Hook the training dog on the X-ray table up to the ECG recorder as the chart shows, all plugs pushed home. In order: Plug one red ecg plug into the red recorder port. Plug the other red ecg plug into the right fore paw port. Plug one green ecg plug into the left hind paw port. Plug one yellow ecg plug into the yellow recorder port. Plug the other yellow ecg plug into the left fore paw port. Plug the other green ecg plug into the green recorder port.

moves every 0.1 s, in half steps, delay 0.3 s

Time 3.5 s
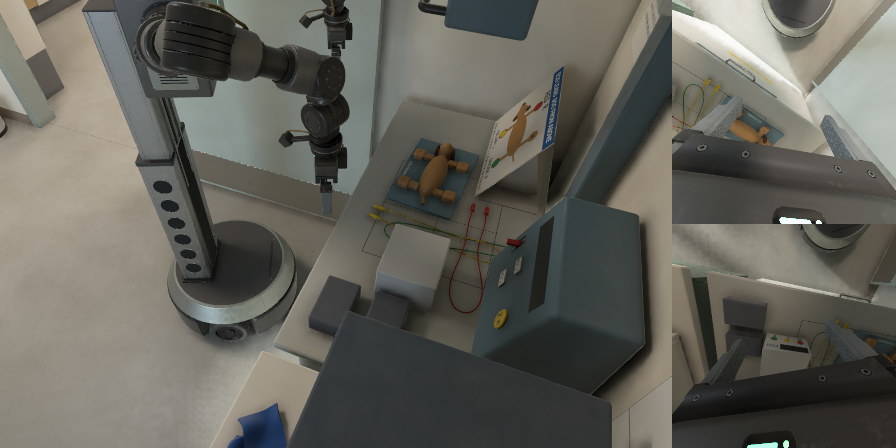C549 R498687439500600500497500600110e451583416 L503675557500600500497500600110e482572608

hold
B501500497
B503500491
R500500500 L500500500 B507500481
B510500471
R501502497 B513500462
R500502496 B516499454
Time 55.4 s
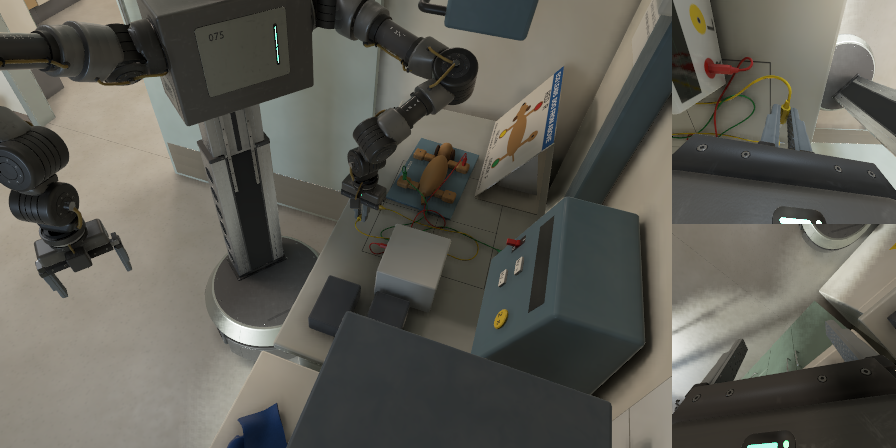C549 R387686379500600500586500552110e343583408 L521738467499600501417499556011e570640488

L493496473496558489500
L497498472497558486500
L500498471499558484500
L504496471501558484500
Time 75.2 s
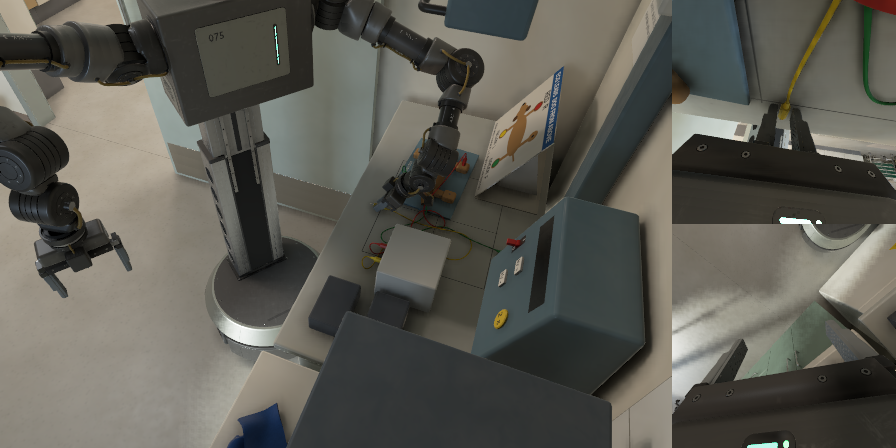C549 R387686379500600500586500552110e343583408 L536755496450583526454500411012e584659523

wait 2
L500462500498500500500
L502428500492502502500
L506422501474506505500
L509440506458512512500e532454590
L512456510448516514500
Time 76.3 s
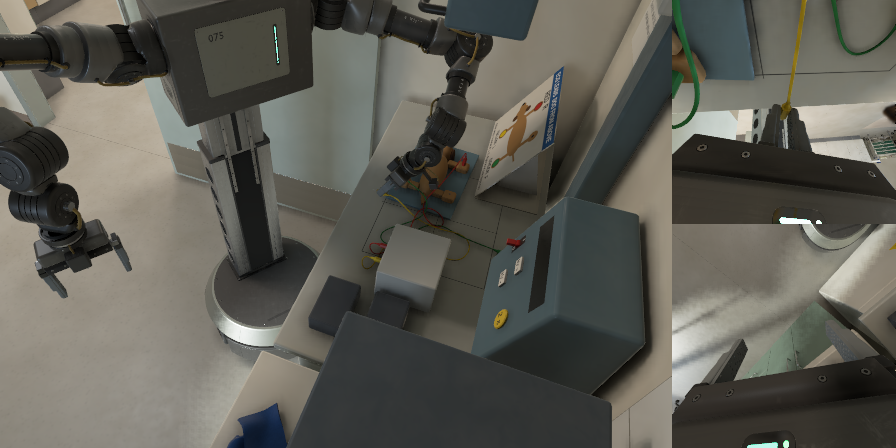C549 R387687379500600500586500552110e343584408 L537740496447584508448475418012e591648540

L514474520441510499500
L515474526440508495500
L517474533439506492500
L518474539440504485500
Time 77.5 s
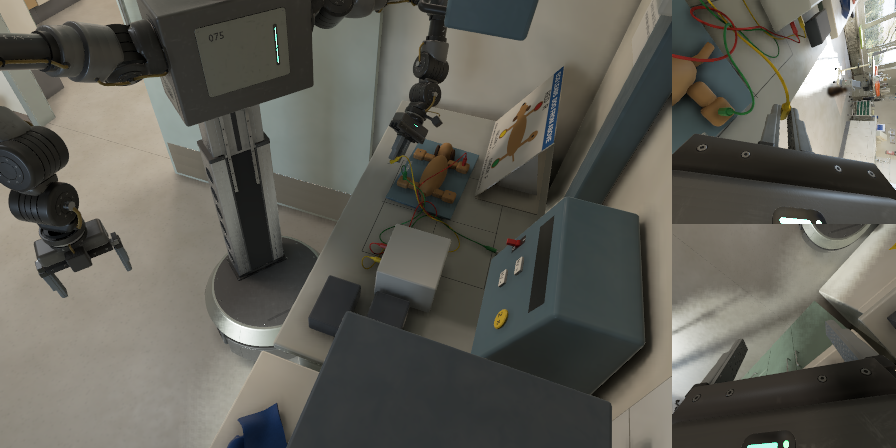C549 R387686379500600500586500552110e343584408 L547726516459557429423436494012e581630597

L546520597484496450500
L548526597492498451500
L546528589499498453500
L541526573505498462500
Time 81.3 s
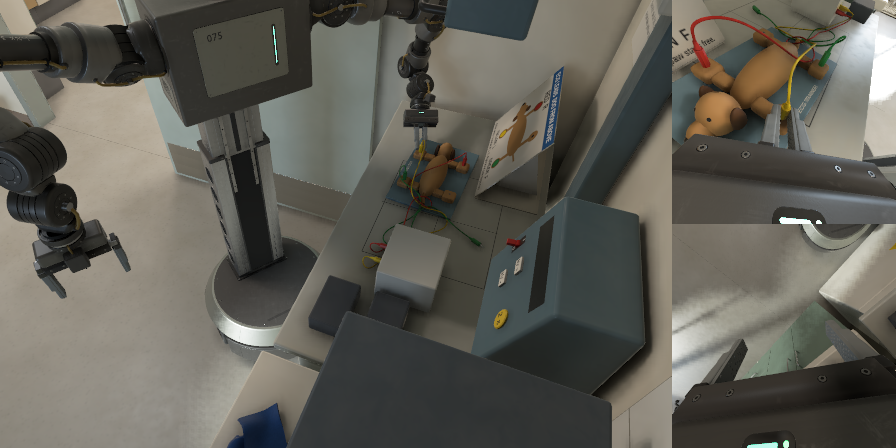C549 R386687379500600500586500552110e343584408 L575746552499553415400501502012e578649596

L500496502
hold
hold
L500496502500500498520
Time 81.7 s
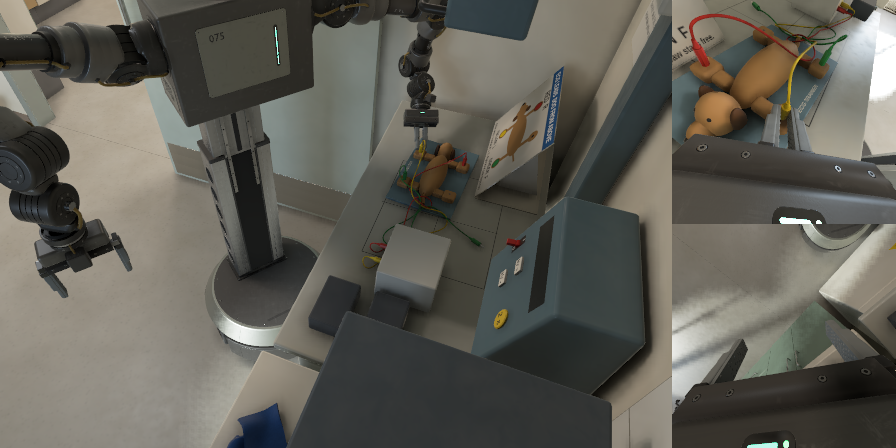C549 R387686379500600500586500552110e343584408 L575746552498555416400500502012e578647596

hold
hold
hold
hold
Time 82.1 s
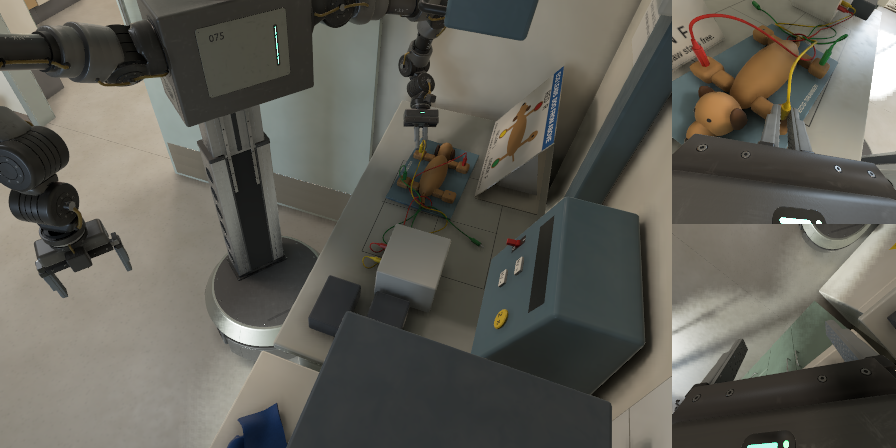C549 R387686379500600500586500552110e343584409 L575746552498555417400500502012e578647596

hold
hold
hold
L499490516
L501472547
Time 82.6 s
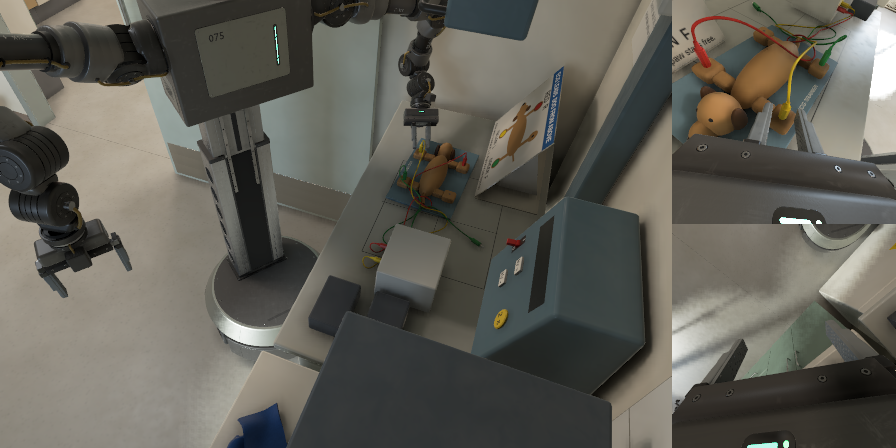C549 R387686379500600500586500552110e343584408 L575745552499555417400501502032e578647596

L519454555500496502500
L548440535501490504500
L575438498501484504500
L593446463501480506500
L594460439500478508500
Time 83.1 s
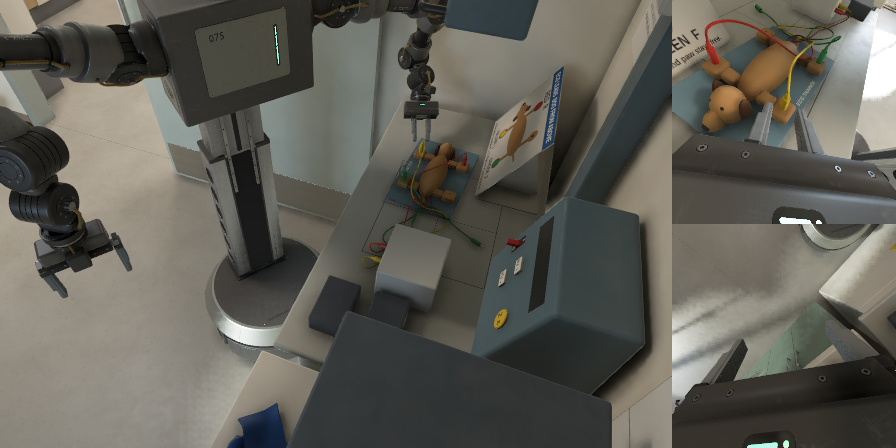C549 R387686379500600500586500552110e343584408 L576740559499556417400500501032e578643598

L591466425498478511500
L583472416496478513500
L571478406497480515500
L555486395498482519500
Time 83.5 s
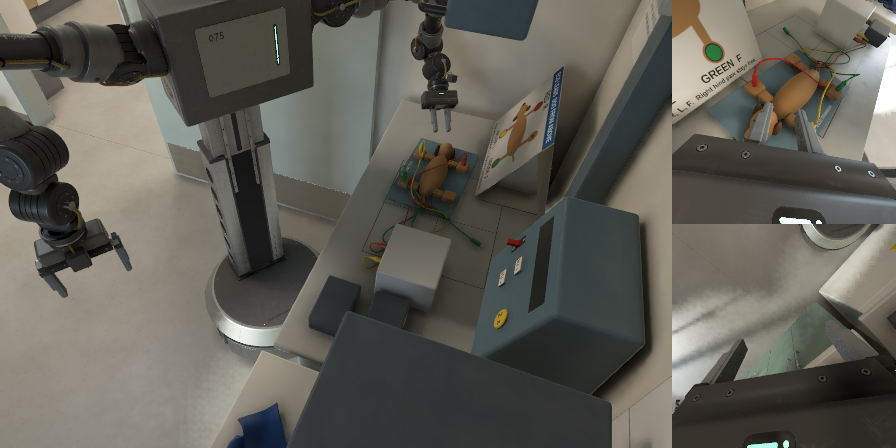C549 R387686379500600500586500552110e343584408 L593730554507556417401496489032e579630599

L539494386498484521500
L522500384500486522500
L509506382504486522500
L500510384508486521500
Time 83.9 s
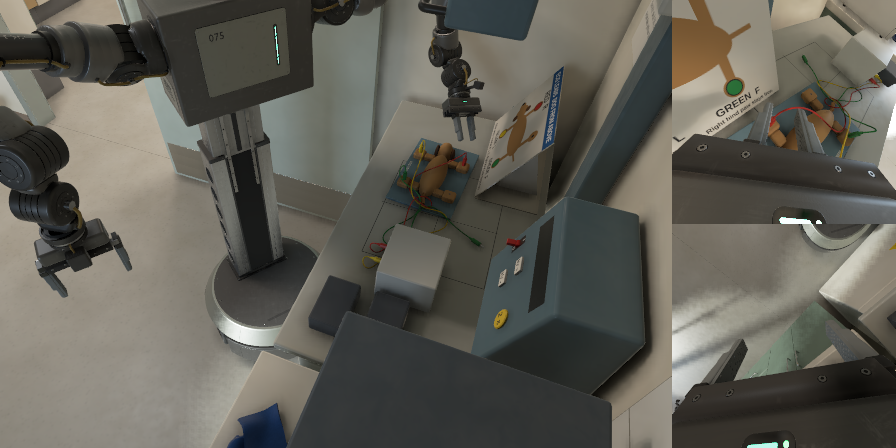C549 R387686379500600500586500552110e343584408 L607725535513555417404485475032e580627598

L491516383512488518500
L487518384518488517500
L484522387523486514500
L485522395530486508500
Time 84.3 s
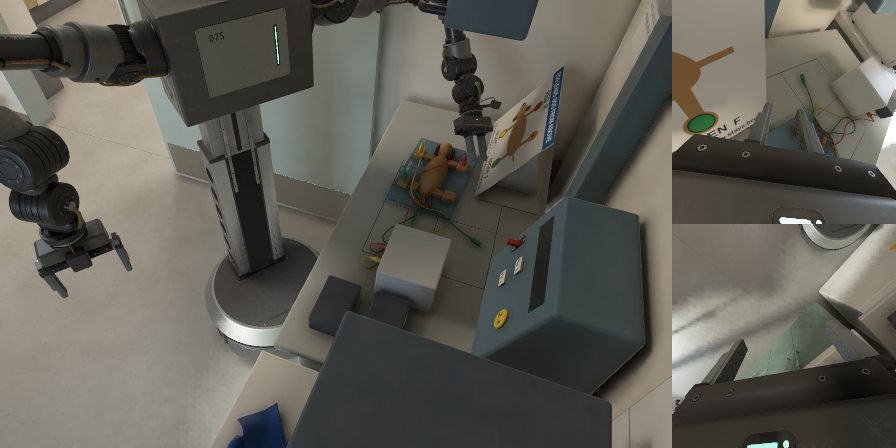C549 R387686379500600500586500552110e343584408 L610726512512558420411471466032e582631594

L485522403536486505500
L489520412539486501500
L490522418540486498500e520540386
L492524426542486496500e517534366
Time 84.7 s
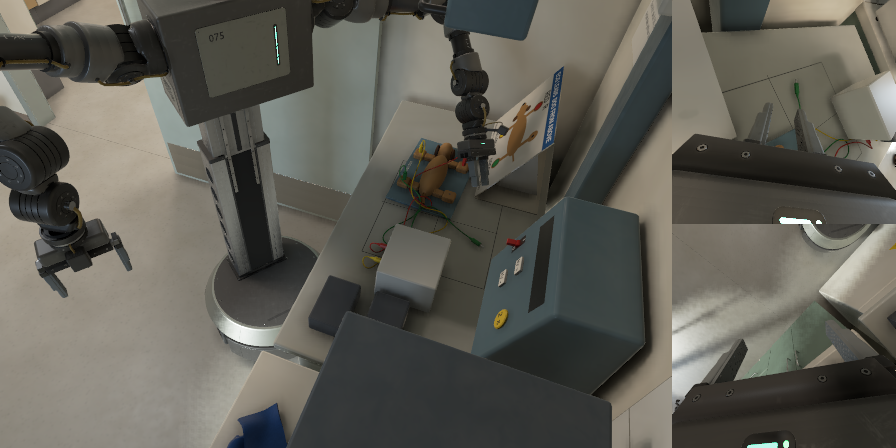C549 R387686379500600500586500552110e343584408 L608731489513570430417468453032e586641584

L493528432542486494500
L495532444537488493500
L495536456529490494500
L497532476520494496500
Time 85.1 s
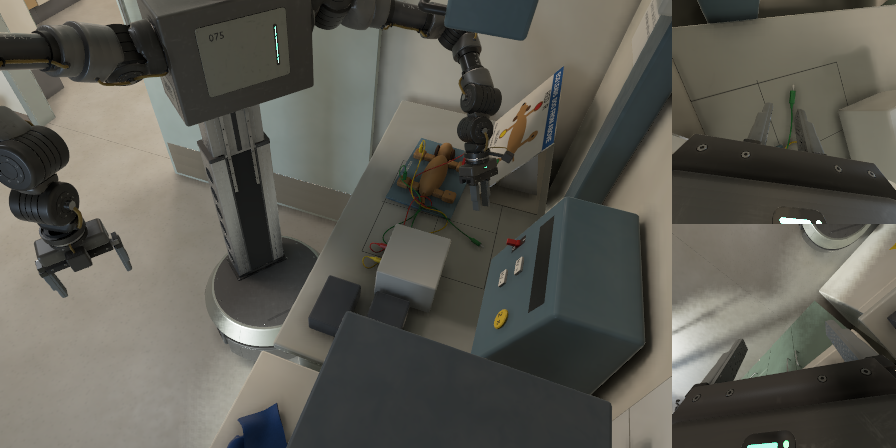C549 R387686379500600500586500552110e343583408 L606735472519586452423483439032e590649562

hold
L500506502
hold
hold
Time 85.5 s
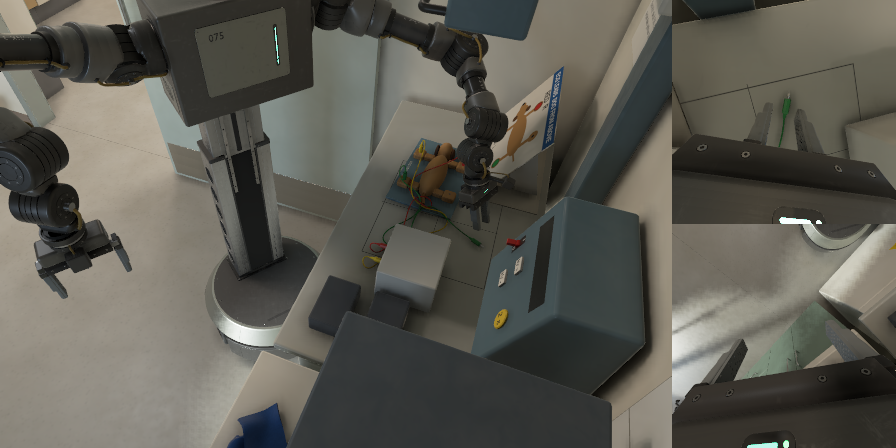C549 R387687379500600500586500552110e343583408 L605741462525593472426499432032e589655540

L500500500502500500500
hold
hold
hold
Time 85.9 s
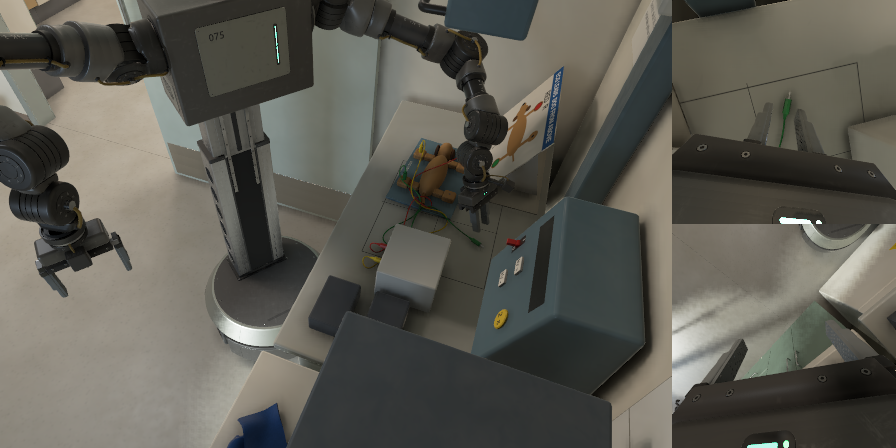C549 R387686379500600500586500552110e343583408 L605742462525593473427500432032e588655539

hold
hold
L496532491498498500500
L493560483
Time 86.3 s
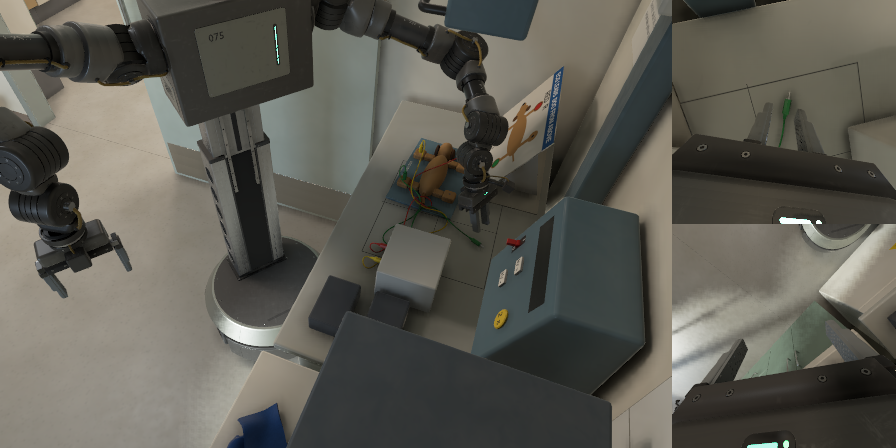C549 R387687379500600500586500552110e343583408 L605742462525593474427501432032e588655538

L493568485
L498550492
L500534500
L500522502
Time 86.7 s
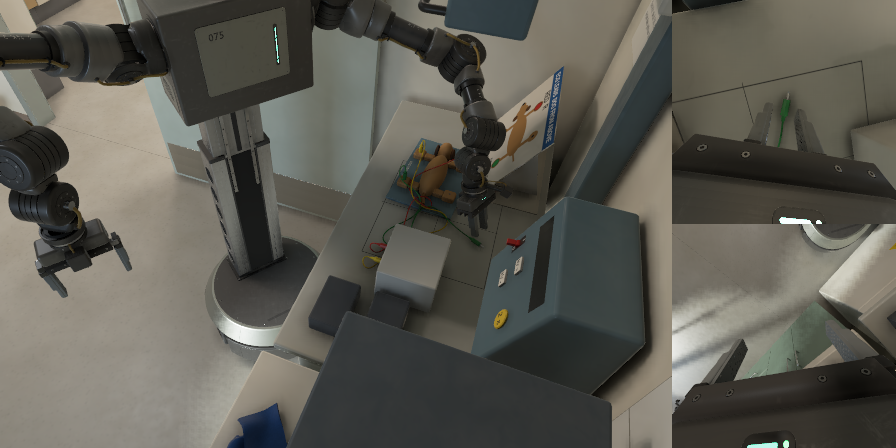C549 R387686379500600500586500552110e343583408 L605748461525593474427500431032e587658536

hold
hold
L500500500
hold
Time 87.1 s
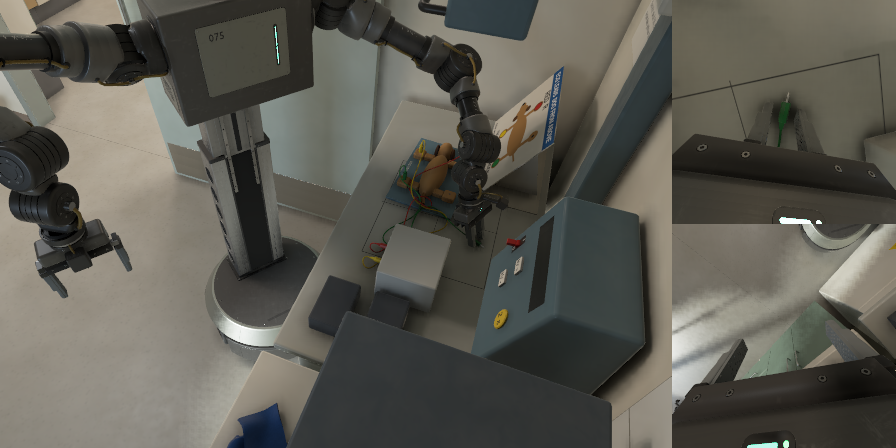C549 R387686379500600500586500552110e343583408 L605756460525593473427500431032e585662534

hold
L500500500500500500468
hold
hold
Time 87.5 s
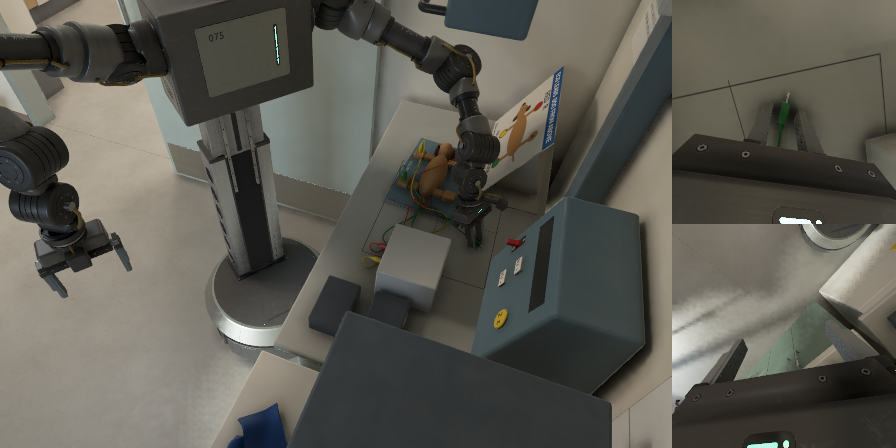C549 R387687379500600500586500552110e343583408 L605756460525593473427500431032e585663534

hold
hold
hold
hold
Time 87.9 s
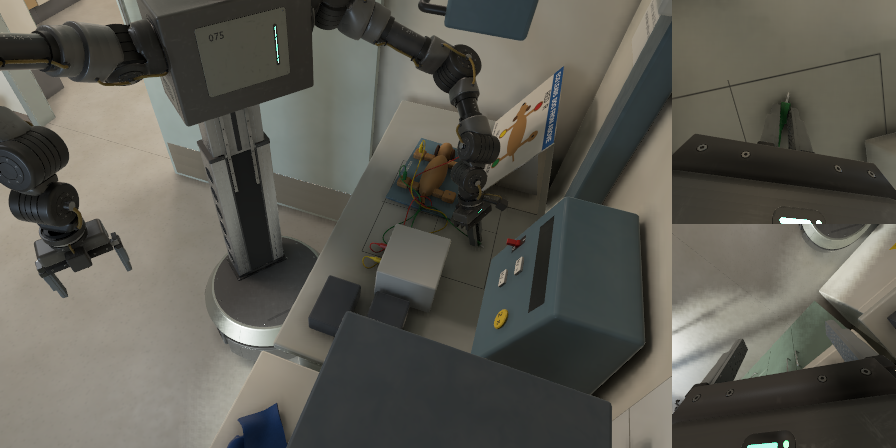C549 R387686379500600500586500552110e343583408 L605756460525593473427500431012e585663534

hold
L498466502
L491434504500498502500
L462424514504496507500
L427438523509494513500
L404456529513492514500
L393470527513490516500
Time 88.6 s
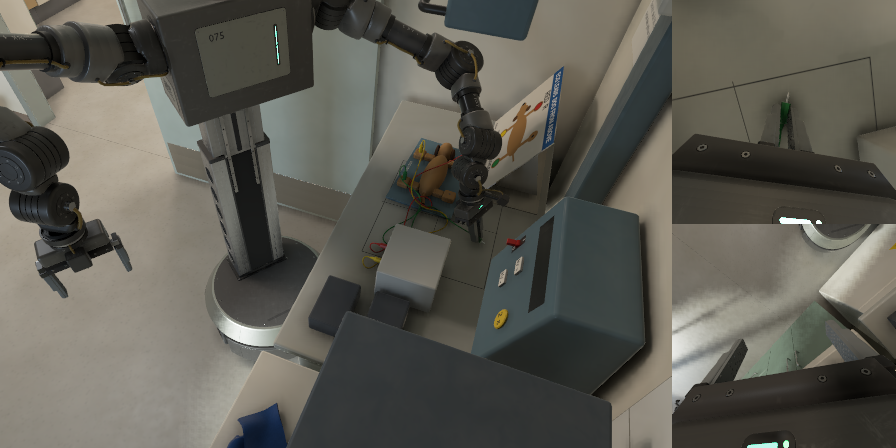C549 R387686379500600500586500552110e343583408 L604750460525593473428500431012e586660536

L387480526511490516500e498498478
L387486526509492517500e501484473
L385490527505492517500e504470469
L385490525503492518500e503468465
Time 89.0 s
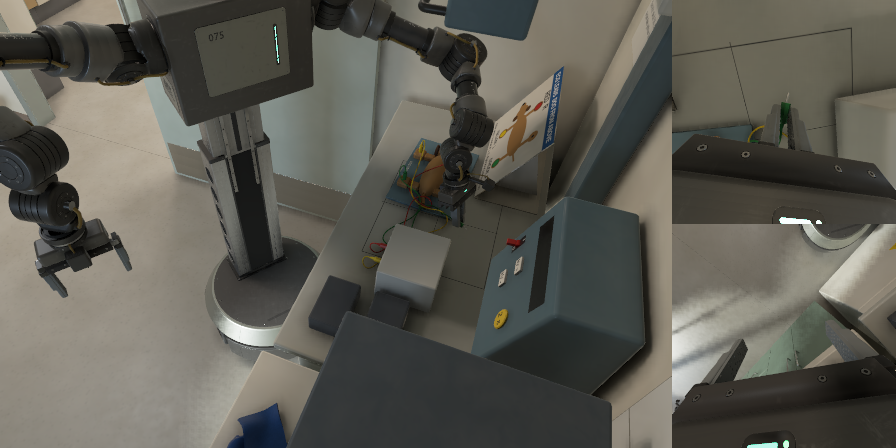C549 R387686379500600500586500552110e343583408 L587740465518596480431498427012e588656536

L384492521501490516500e499482464
L382492513499490516500e493488456
L384492498497490515500e485498446
L386488482496488513500e477496427
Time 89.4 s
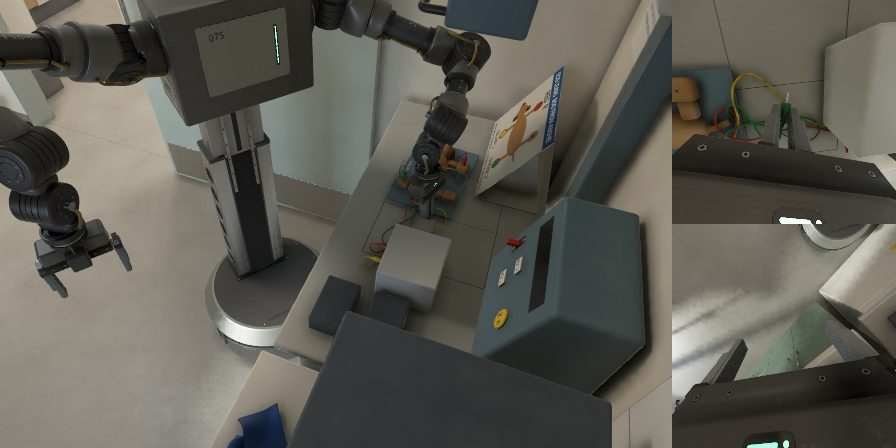C549 R387686379500600500586500552110e343584408 L564737470509598484436493423012e588652530

L395486462496488509500e467490405
L403486444497486505500e456474382
L416488427498486500500e440474373
L428490414497484494500e425464368
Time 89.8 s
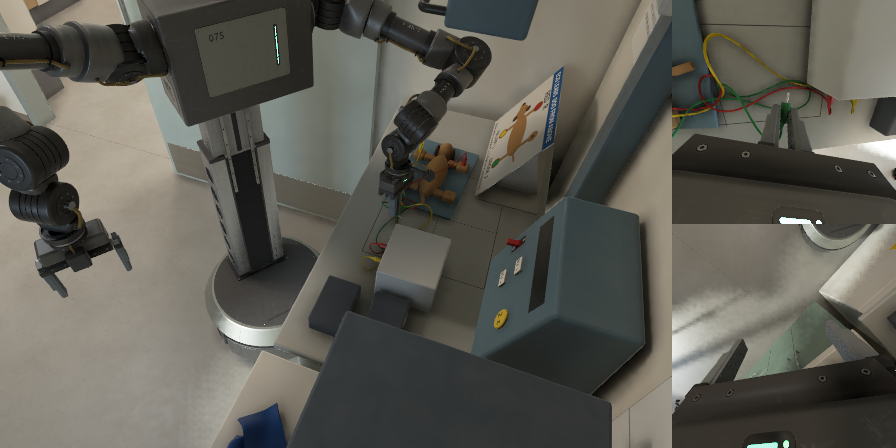C549 R387686379500600500586500552110e343583408 L542736470501598483443486419012e585651519

L441500410495482487500e409460367
L453508405494482481500e394466374
L464520411493482475500e384476386
L476524419493484473500e384488407
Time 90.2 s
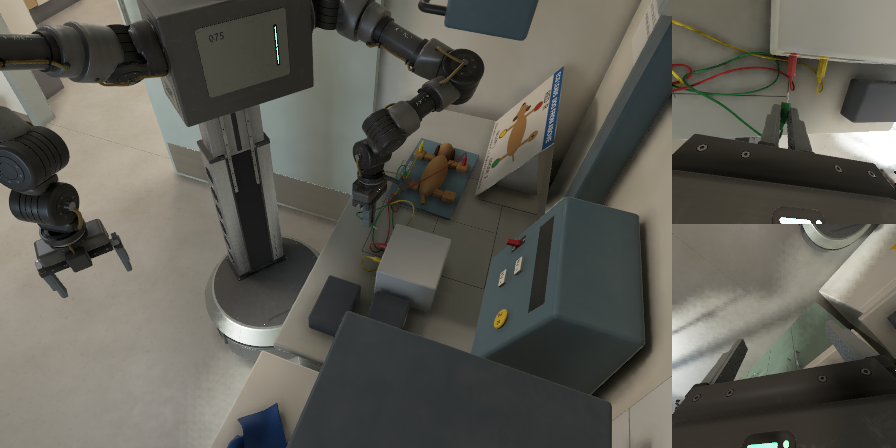C549 R387687379500600500586500552110e343584408 L524733456502598481452484414012e574646495

L483524436491486475500
L491520455492490479500
L498514478495494487500
hold
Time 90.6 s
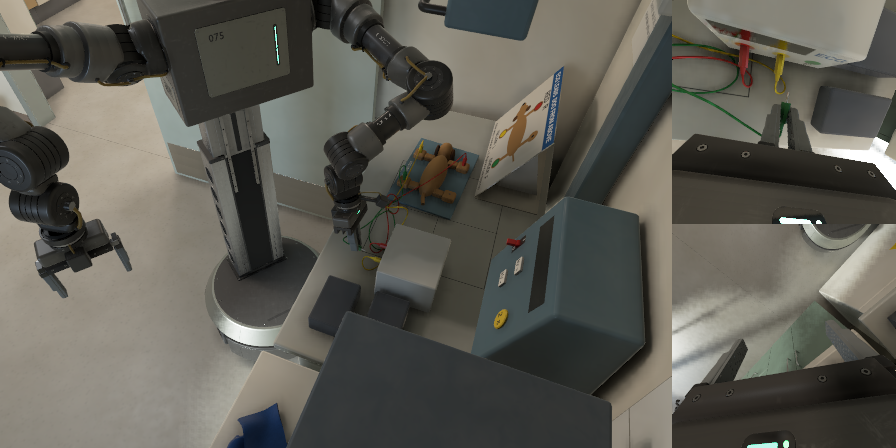C549 R387686379500600500586500552110e343583408 L517737438520596478460487409012e552640472

hold
L500500500
hold
hold
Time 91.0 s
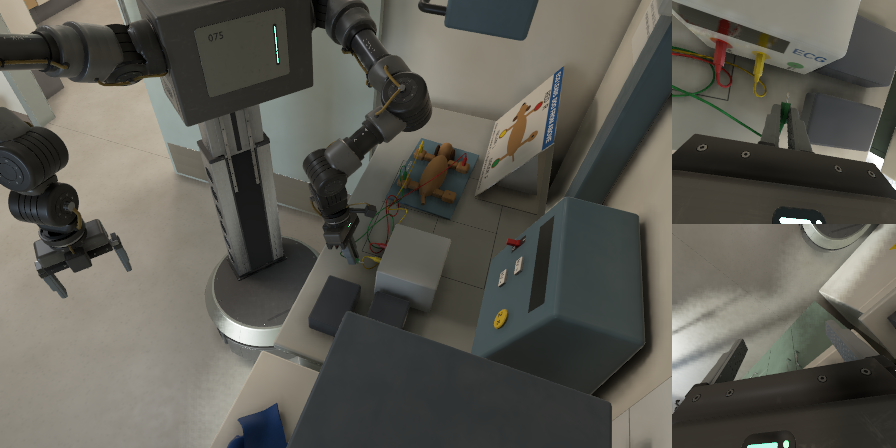C549 R387687379500600500586500552110e343583408 L516740432530592476464488408012e542643466

hold
hold
L500500502
hold
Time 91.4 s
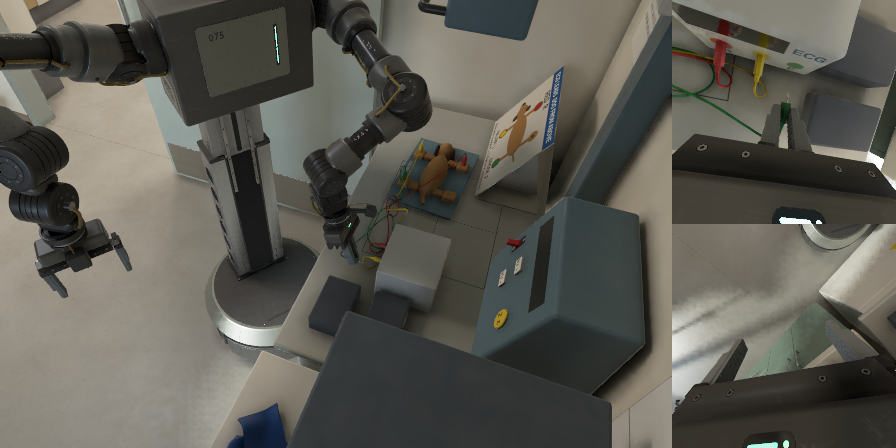C549 R387686379500600500586500552110e343583408 L516740431530592476464488408012e542643466

L502502500
L516516489
L531532480
L536534477
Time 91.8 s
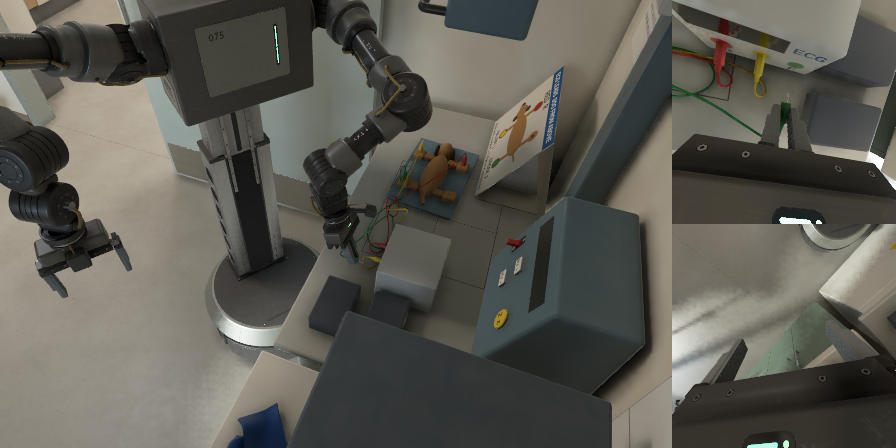C549 R387686379500600500586500552110e343583408 L516740432530592476464488408012e542643466

L533526481
L524514487
L517506493
L511502494
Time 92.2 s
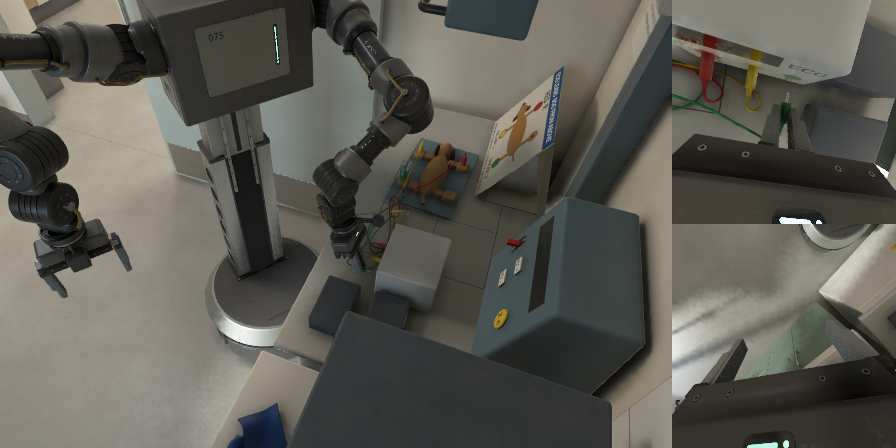C549 R387686379500600500586500552110e343583408 L521745428530592477464488407012e544646467

L511500496
L513500495
L511500496
L507500496
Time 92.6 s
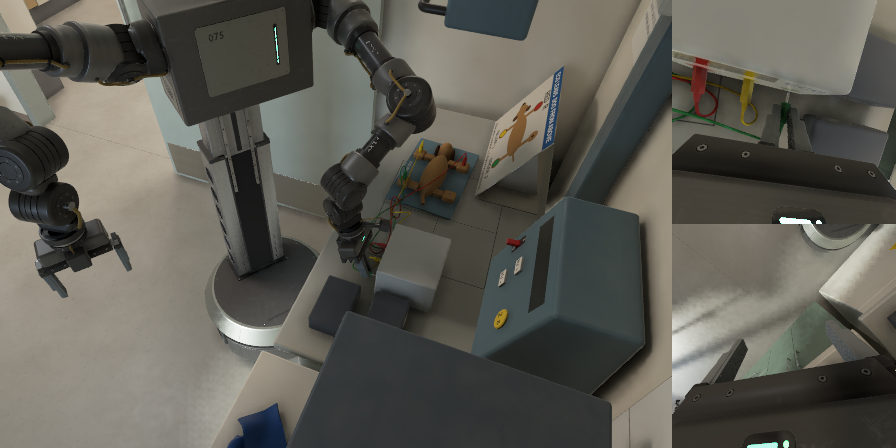C549 R387686379500600500586500552110e343583408 L524747426530592476464488408012e545647469

L506500499500498498500
hold
hold
L512500498
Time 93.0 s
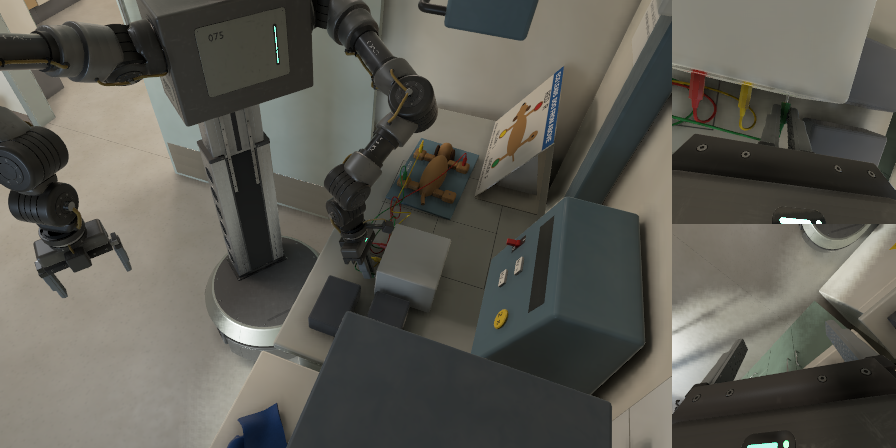C549 R387686379500600500586500552110e343583408 L526747425530592476464488408012e546646469

L519500494
L525500491
L527500491
L527500491
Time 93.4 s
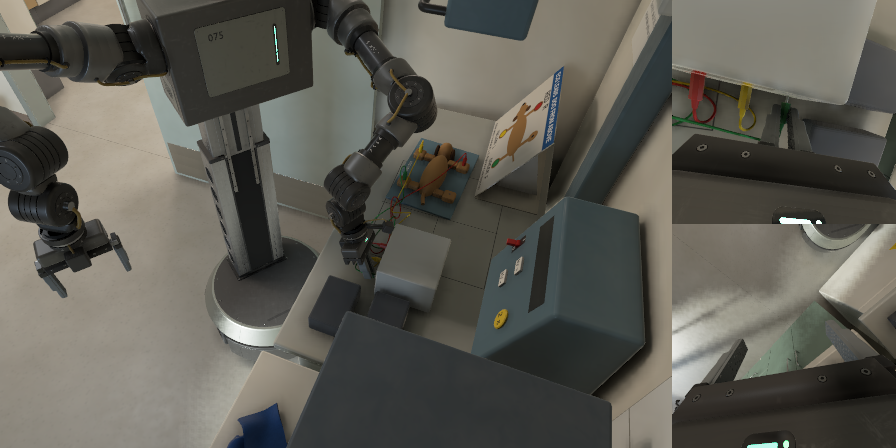C549 R386687379500600500586500552110e343583408 L526747425530592476464488408012e546646469

L523502493
L506500499
L498500502
L496500503
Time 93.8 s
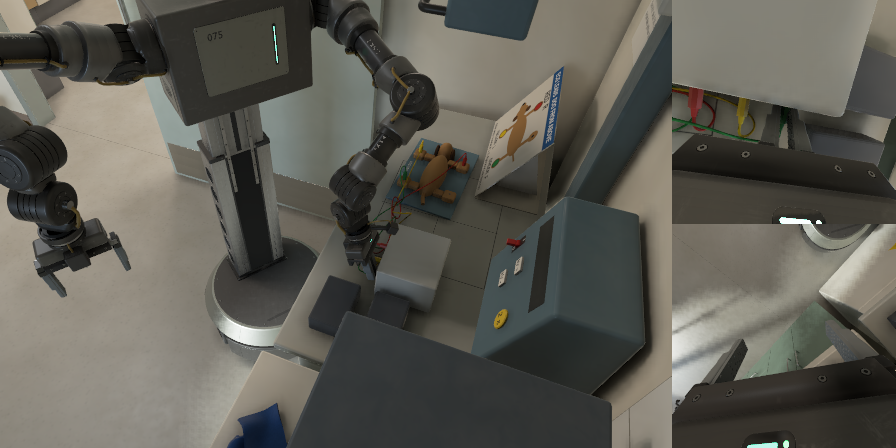C549 R386686379500600500586500552110e343583408 L528747424529593477464488408012e548646470

hold
L497500505
L497500505500500500500
hold
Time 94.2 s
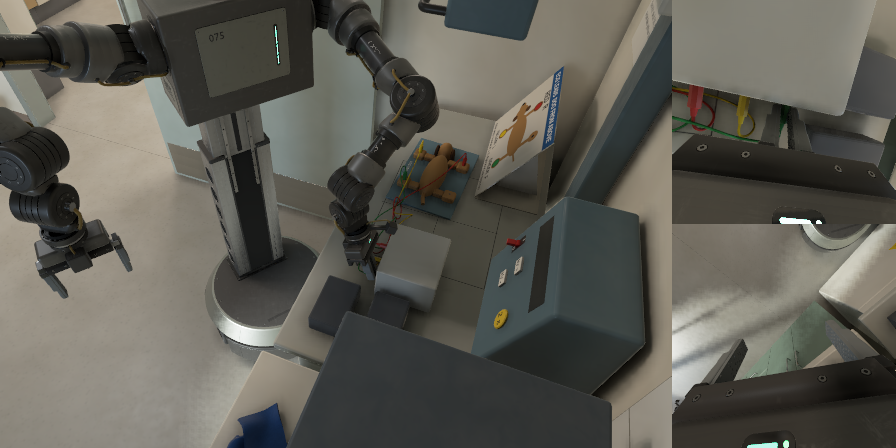C549 R387687379500600500586500552110e343583408 L528747424531592476464488407012e547646470

L496500503500500500520
hold
hold
hold
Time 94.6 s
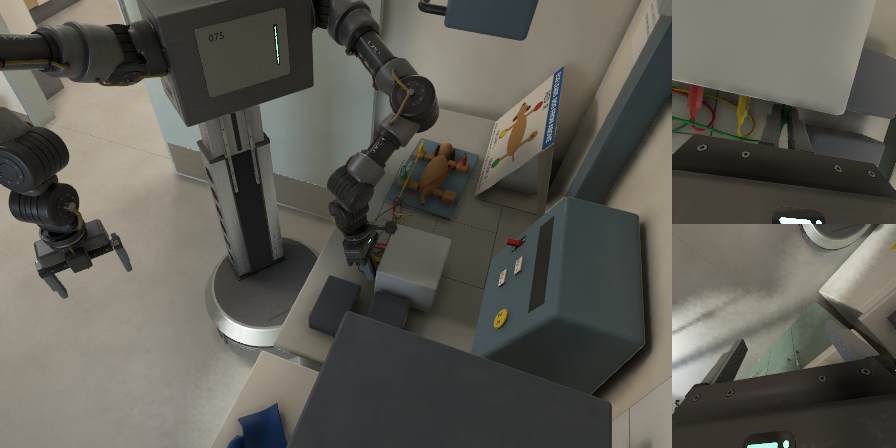C549 R387687379500600500586500552110e343583408 L528747424531592476464488408012e547646470

hold
hold
hold
hold
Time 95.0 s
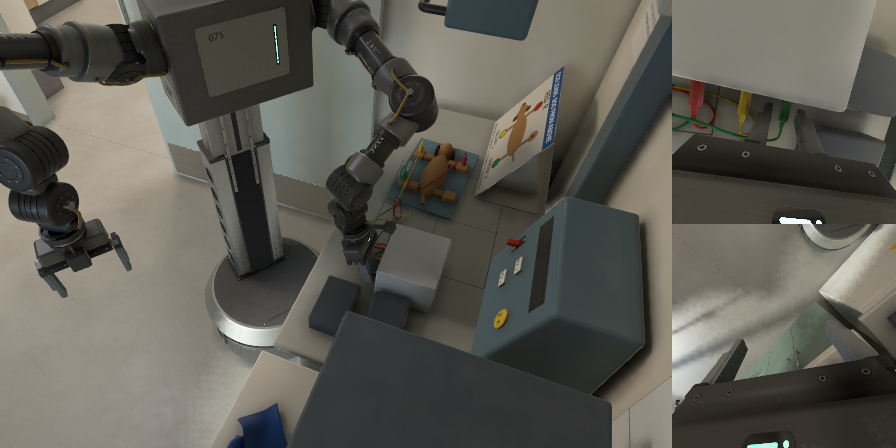C549 R387686379500600500586500552110e343583408 L527747425531592476464488408032e547647469

L495482505
L486450513e505462493
L472422516502500502500e502442487
L458408516504502501500e483420477
L443404509504506499500e456396464
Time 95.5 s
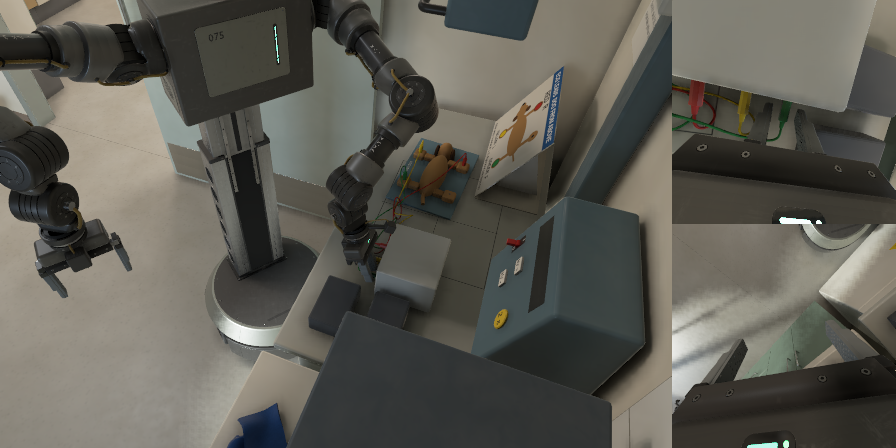C549 R387686379500600500586500552110e343583408 L527746425531592476464488408032e547646469

Re500502500 L433406499505508495500e428390457
L435406492505506493500e413390462
L448398486502502489500e420394475
L467396488500498490500e429390490
